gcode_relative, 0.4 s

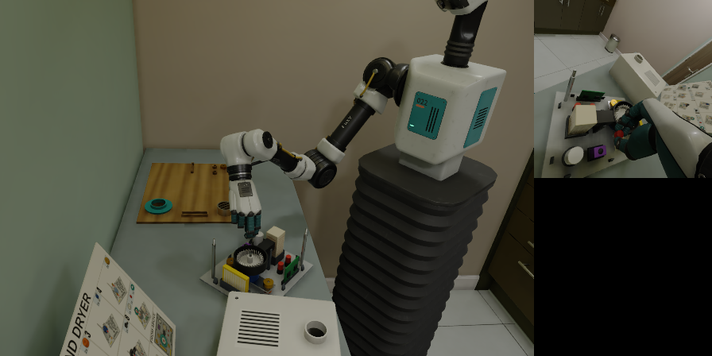R 490 -194 114, 0 0 -100, 40 91 0, 7, tips 14 35 124, 24 58 125, 6 56 125, -10 43 56, -22 42 51. Base. Camera 1077 464 761, -61 -63 -48, -75 66 8

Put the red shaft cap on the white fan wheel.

G91 G1 X29.6 Y43.3 Z3.3 A0.0 B0.1 C-5.6 S0.0
